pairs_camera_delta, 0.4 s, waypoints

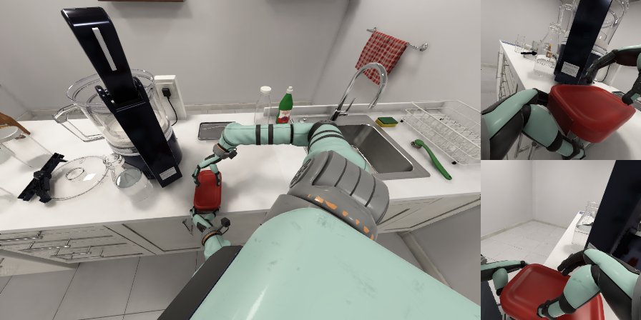R -123 87 592, -1 97 25, -100 -1 -2, 59, tips 13 0 104, 17 71 105, 3 72 105. L -125 178 612, 15 -37 92, 99 14 -10, 67, tips 13 1 105, 17 -79 105, 3 -78 105. Camera 601, 2 -66 -75

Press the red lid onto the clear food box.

R: position x=+0 y=+0 z=+0 grip=-11 thumb thumb_x=+0 thumb_y=+7 thumb_z=+0 index index_x=+0 index_y=-4 index_z=+0 middle middle_x=+0 middle_y=-3 middle_z=+0 | L: position x=+0 y=+0 z=+0 rotation rx=+0.1 ry=+0.3 rz=+0.4 grip=-15 thumb thumb_x=+1 thumb_y=-10 thumb_z=+1 index index_x=+0 index_y=+8 index_z=+1 middle middle_x=+0 middle_y=+2 middle_z=+0
